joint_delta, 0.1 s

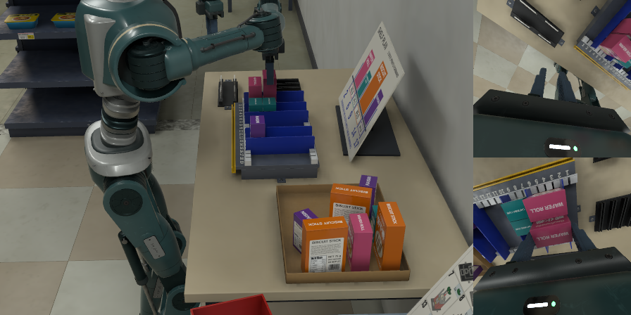R joints 93 -13 -100 61 -82 82 88, 449 143 1022, 0 0 -100, 25 97 0, 69. L joints 90 84 -78 131 98 -100 54, 315 330 1102, 0 0 -100, 12 -99 0, 24. Torso joints 478. Base. Camera -88 -1566 1797, 21 83 -51, 97 -26 -3

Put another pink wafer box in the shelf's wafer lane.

R486499489501491486503496 B500500500
